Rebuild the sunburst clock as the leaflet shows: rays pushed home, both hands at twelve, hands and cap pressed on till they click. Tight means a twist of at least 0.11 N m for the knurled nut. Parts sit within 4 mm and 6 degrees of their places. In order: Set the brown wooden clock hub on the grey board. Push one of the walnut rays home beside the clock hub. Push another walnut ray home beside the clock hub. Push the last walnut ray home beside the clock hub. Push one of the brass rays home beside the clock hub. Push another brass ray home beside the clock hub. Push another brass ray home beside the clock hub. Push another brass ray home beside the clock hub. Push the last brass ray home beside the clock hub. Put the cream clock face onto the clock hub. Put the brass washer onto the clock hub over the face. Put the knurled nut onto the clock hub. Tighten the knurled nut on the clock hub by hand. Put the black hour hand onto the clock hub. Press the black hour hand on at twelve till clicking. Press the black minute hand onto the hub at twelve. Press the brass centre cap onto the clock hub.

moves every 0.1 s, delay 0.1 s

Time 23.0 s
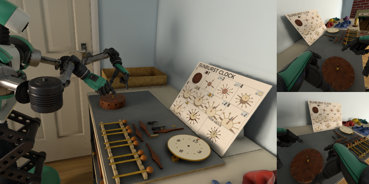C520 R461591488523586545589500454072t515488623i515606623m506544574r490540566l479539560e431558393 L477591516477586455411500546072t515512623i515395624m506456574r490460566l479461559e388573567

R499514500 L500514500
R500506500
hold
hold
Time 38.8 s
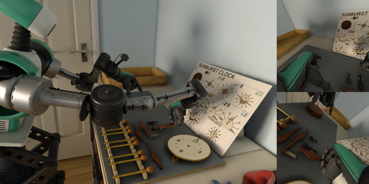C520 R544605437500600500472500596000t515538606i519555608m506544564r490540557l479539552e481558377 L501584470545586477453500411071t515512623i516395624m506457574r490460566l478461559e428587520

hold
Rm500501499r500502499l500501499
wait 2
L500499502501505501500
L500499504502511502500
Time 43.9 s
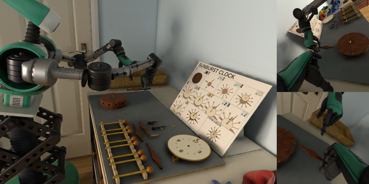C520 R513596519495600499480500598000t518538606i519555608m506545563r490543556l478542551e464555439 L484584545500600500426500568071t515512623i516395624m506457574r490460566l478461559e401574595

R501514499 L500511499
R502522498 L500518498
R502524498500499500500 L500521498
R502521497 L500518498
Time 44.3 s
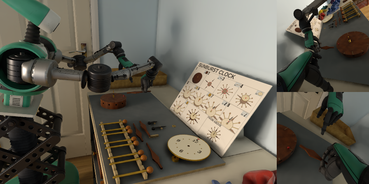C520 R513601519495600499480500598000t518538606i519555608m506545563r490543556l478542551e464557439 L484588544500600500426500568071t515512623i516395624m506457574r490460566l478461559e400575595

R501516498 L500512499
L500506499
R500503500
hold
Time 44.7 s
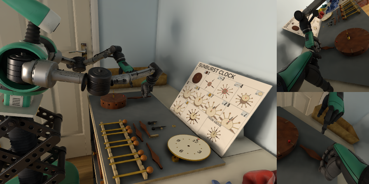C520 R514607518495600499479500598000t518538606i519555608m506545563r490543556l478542551e464560440 L484594543500600500426500568071t515512623i516395624m506457574r490460566l478461559e398578594

L499499500
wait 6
L500499501
hold
hold
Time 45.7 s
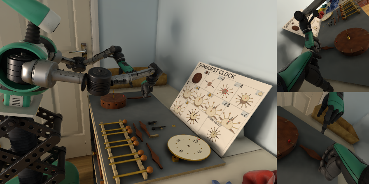C520 R514608518495600499479500598000t518538606i519555608m506545563r490543556l478542551e464560440 L484594543500600500426500568071t515512623i516395624m506457574r490460566l478461559e398578595

hold
R500499499500498501500
R499499499500495502500
R499498500500492502500
R499499500500491503500
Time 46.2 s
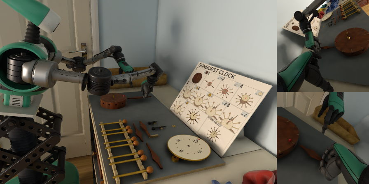C520 R514607518493600499475500597000t518538606i519555608m506545563r490543556l478542551e463560443 L484594544500600500426500568071t515512623i516395624m506457574r490460566l478461559e398578595

R499498499500492503500
R498499499500494502500
R497499499500496501500
R495499498
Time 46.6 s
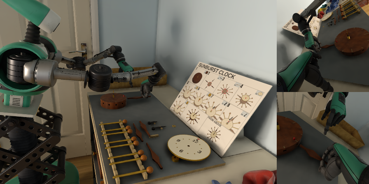C520 R513607518490600498466499594000t518538606i519555608m506545563r490543556l478542551e463559448 L484594544500600500426500568071t515512623i516395624m506457574r490460566l478461559e398578595

Rt503515490i504485488
hold
hold
hold
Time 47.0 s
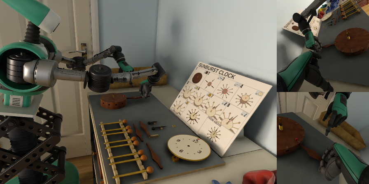C520 R512607517490599498464498593000t518538606i519555608m506545563r490543556l478542551e463559447 L484594544500600500426500568071t515512623i516395624m506457574r490460566l478461559e398578595

hold
R499500500499500500500
R498500501
R497500500
R495500499
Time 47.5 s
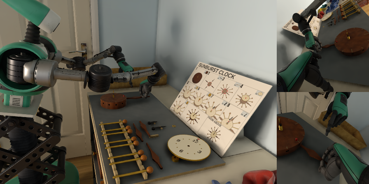C520 R512607517490599497464499593000t518537606i519555608m506545563r490543556l478542551e463559447 L484594544500600500426500568071t515512623i516395624m506457574r490460566l478461559e398578595

R494500497
R494500498
hold
hold
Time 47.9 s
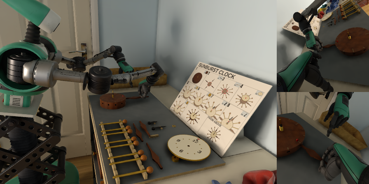C520 R510607517490599497464499593000t518537606i519555608m506545563r490543556l478542551e463560443 L484594544500600500426500568071t515512623i516395624m506457574r490460566l478461559e398578595

hold
R501499501500499500500
R502499501500498500500
R502499501
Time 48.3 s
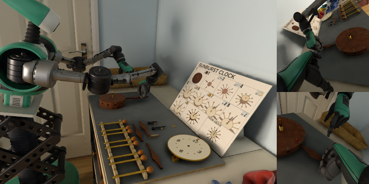C520 R510607517490599497464499593000t518537606i519555608m506545563r490543556l478542551e463560444 L484594544500600500426500568071t515512623i516395624m506457574r490460566l478461559e398578595

hold
hold
hold
hold
R499500500499500499500
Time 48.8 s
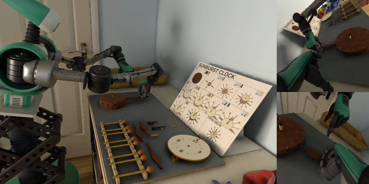C520 R510607517490599497463499593000t518537606i519555608m506545563r490543556l478542551e463560446 L484594544500600500426500568071t515512623i516395624m506457574r490460566l478461559e398578595

R498500500498499499500
R497500500
R496499500
R496500499
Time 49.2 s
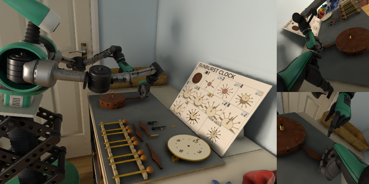C520 R510607517491599495462501592000t518537606i519555608m506545563r490543556l478542551e463560446 L484594544500600500426500568071t515512623i516395624m506457574r490460566l478461559e398578595

R495500498
hold
hold
hold
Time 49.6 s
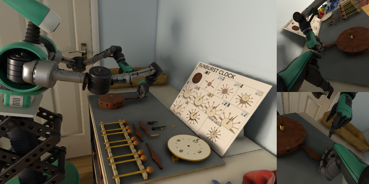C520 R509608517491599495462501592000t518537606i519555608m506545563r490543556l478542551e463560443 L484594544500600500426500568071t515512623i516395624m506457574r490460566l478461559e398578595

R501499501
R502499501
R502498501
Rt502516491
hold
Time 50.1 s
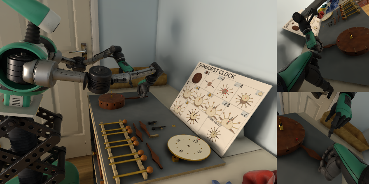C520 R509607517491599495462501592000t518537606i519555608m506545563r490543556l478542551e463560445 L484594544500600500426500568071t515512623i516395624m506457574r490460566l478461559e398578595

hold
hold
R500499499499500500500
R500499499498500500500
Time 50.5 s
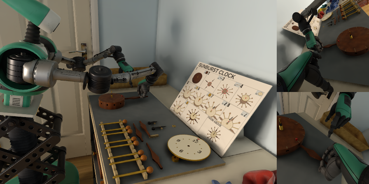C520 R509607517491599495462501592000t518537607i519555608m506545563r490543556l478542551e463560445 L484594544500600500426500568071t515512623i516395624m506457574r490460566l478461559e398578595

R498499499
R496499499
R495500498e502498492
R495500497
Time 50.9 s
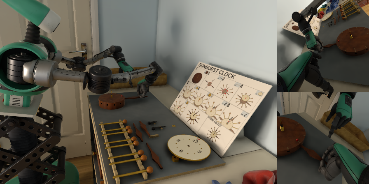C520 R508607516491599493462503592000t518537607i519555608m506545563r490543556l478542551e463559443 L484594544500600500426500568071t515512623i516395624m506457574r490460566l478461559e398578595

hold
hold
R500499500500500501500
hold
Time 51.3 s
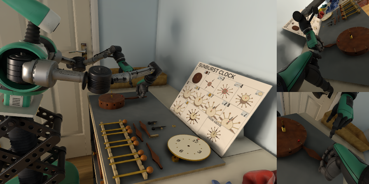C520 R507607516491599493462503592000t518537607i519555608m506545563r490543556l478542551e464559442 L484594544500600500426500568071t515512623i516395624m506457574r490460566l478461559e398578595

hold
hold
R495500498
R490500497
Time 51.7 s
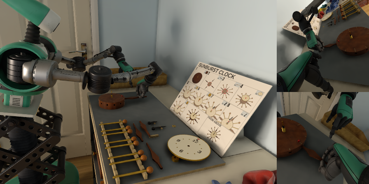C520 R507607516490599493462503592000t518537607i519555608m506545563r490543556l478542551e464559442 L484594544500600500426500568071t515512623i516395624m506457574r490460566l478461559e398578595

R488500495
R489499496
R493500498
hold
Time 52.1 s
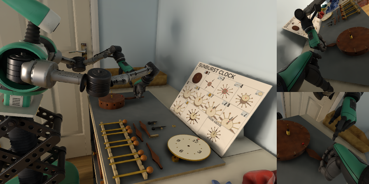C520 R503607515490599493462503592000t518537607i519555608m506545563r490543556l478542551e464560437 L484594544500600500426500568071t515512623i516395624m506457574r490460566l478461559e398578595

hold
hold
R499499499t501512493i503488492 Lt500498501i499502501
Rt500504498i501496498 Lt500492501i499508501
Rt500499500i500501500 Lt500488501i499511501
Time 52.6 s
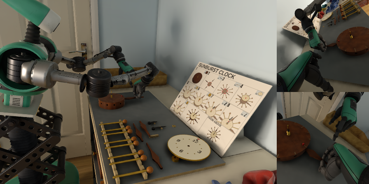C520 R503607514490599493462503592000t518537607i519555608m506545563r490543556l478542551e464561436 L484594544500600500426500568068t515510623i515398625m506457574r490460566l478461559e398578595

Rt500498500 Lt500486501i500513500
Rt500497500i500502500 Li500513492
Rt500497500i499503500 Li500513486
Rt500494501i499507500m500499505r500498503l500500502 Lt500500497i501511483
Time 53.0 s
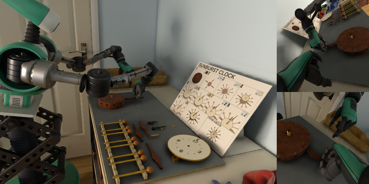C520 R502607514490599493462503592000t518535606i519556608m506545563r490543556l478542551e464561436 L484594544500600500426500568045t515496626i515414621m506457574r490460566l478461559e398578595

Rt500496500m500499506r500498506l501498505 Lt500496493i501510489
Rm500500506r500499504l500499503 Lt501490486i502510495
Ri500502500m500500506r500500503l501498505 Lt500489484i501510500
Rm500500505r500500502l501499504 Lt501490487i502512500
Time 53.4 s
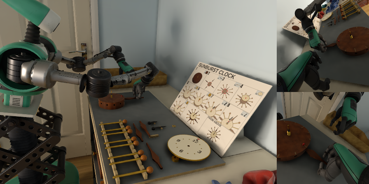C520 R503607514490599493462503592007t518531606i518563608m506544569r490541561l478540555e464561436 L484594544500600500426500568028t516487613i517429607m506457574r490460566l478461559e398578595

Rm500500502 Lt501491493i501505500
Rm500500502r500500502 Lt501490498i500505500
Rr500500502l500500501 Lt501489500i500502500
Rr500500502 Lt501491500
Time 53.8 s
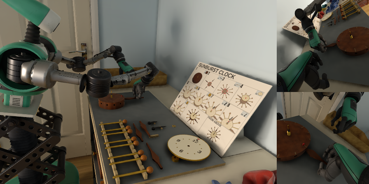C520 R503607514490599493462503592008t518531606i518563608m506544573r490541563l479539559e464561436 L484594544500600500426500568016t517477606i518436608m506457574r490460566l478461559e398578595

Rm500500501r500500502 Lt500497500
Lt500502499i501504499m500500499
Rr500499501 Lt500502500i500501500m500500501
Lt501498500
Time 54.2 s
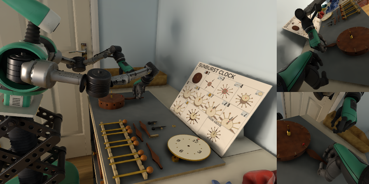C520 R503607514490599493462503592008t518531606i518563608m506544574r490541565l478539559e464561436 L484594544500600500426500568010t517473606i518439607m506457573r490460566l478461559e398578595

Lt500496499i500502499m500499500
R500498500 Lt500499500i500499500m500499500
R500491500 Lt500499499i500501499
R500481500 L499498500t500499501i500498501m500500501
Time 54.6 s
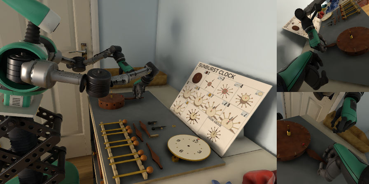C520 R503607514490599493462503592008t518531606i518563608m506544574r490540566l479539559e464561436 L484594544500600500426500568007t517470606i518439607m506456574r490460566l478461559e398578595

R500470500 L499491499
R500462499500501500500 L500483496
R499457491500505499500 L503478483500494499500
R498459478500510499500e501483468 L505480467500486500500
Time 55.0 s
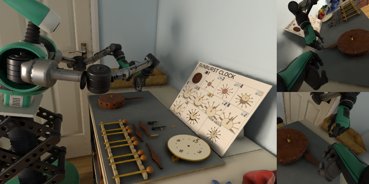C520 R502592513491599493464503593008t518531606i518563608m506544574r490540566l479539559e464555434 L485589541500600500424500565007t517469607i518437608m506456575r490460566l478461559e401576594

R497470459501519499500e496488442 L507487450500480500500
R496483445501527499500 L508494441501477500500
R495491437501531498500 L509498438501475499500
R494492436501531498500 L509499438500475499500
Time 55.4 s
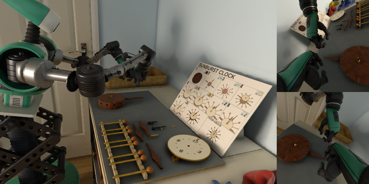C520 R501583494492600497497502600008t518531606i518563608m506544574r490540566l479539559e459552406 L487585519499600500408499540007t517469607i518437608m506456575r490460566l478461559e412575583

R493492436500531498500 L509500438500475499500
R493492437500531499500 L509499438500475499500
R494492436500531499500 L509499438500475499500e531479448
R494492436499531498500 L508499438500475499500e527472446
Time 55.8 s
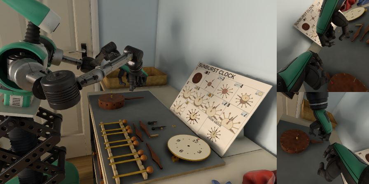C520 R498580471494600501535501594008t518531606i518563608m506544574r490540566l479539559e446551386 L490585497499600500400499510007t517469607i518437608m506456575r490460566l478461559e422573568

R494491437498531498500 L509499441500475499500e523465444
R494491437498531498500 L507502444500477499500e517464443
R494492437499532499500 L506512459500483499500e510470457
R494492438499531499500 L504522474500489499500e504482474
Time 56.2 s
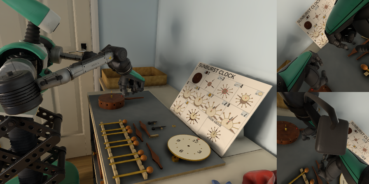C520 R495577445498600502572501569008t518531606i518563608m506544574r490540566l479539559e425547370 L493586473500600500403500477007t517469607i518437608m506456575r490460566l478461559e431560545

R494493443498528499500 L502524489e501490491
R495494451498525499500 L500519497e500493500
R496495464498519499500 L500510501e500496503
R497496476498512499500
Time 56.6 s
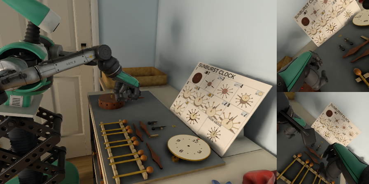C520 R493575423500600501593500537008t518531606i518563608m506544574r490540566l479539559e406544363 L493595469500600501404500470007t517469607i518437608m506456575r490460566l478461559e432554539

R499498488499505500500
hold
hold
hold
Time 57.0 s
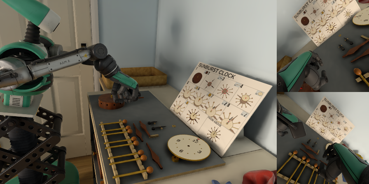C520 R492574419500600500595500530008t518531606i518563608m506544574r490540566l479539559e401544363 L493595469500600500404500471007t517469607i518437608m506456575r490460566l478461559e432554539

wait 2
B500499500
B500493500
B500484500
B500474500
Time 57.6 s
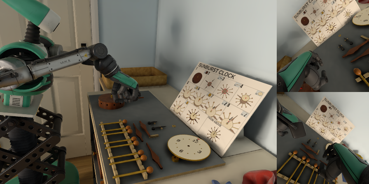C520 R492574418500600500595500530008t518531606i518563608m506544574r490540566l479539559e402544362 L493595469500600500404500471007t517469607i518437608m506456575r490460566l478461559e432554538

B499466500
B499459501
B499453501
B500449500
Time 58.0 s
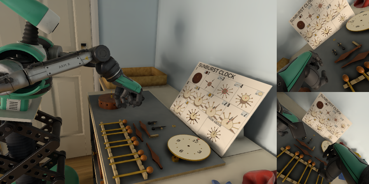C520 R496574406500600500595500530008t518531606i518563608m506544574r490540566l479539559e406544349 L497595456500600500404500471007t517469607i518437608m506456575r490460566l478461559e436554526

B499446500
B499444500
B499442500
B500444500
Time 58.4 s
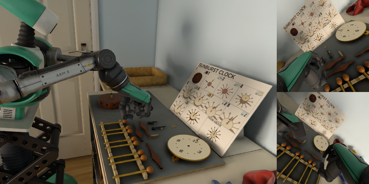C520 R503574382500600500595500530008t518531606i518563608m506544574r490540566l479539559e414544323 L504595432500600500404500471007t517469607i518437608m506456575r490460566l478461559e443554499

R500500500 B499447501
B499452501
B499457500
B500464500
